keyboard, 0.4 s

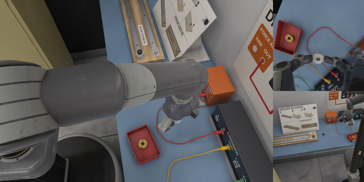R 111 719 310, 2 100 2, 73 -3 69, 31, tips 0 -29 158, 30 111 167, 0 25 160, -30 111 168. Camera 820, -4 86 51, 100 5 0

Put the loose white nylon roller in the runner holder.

> a12 r3 w94 q14 x15
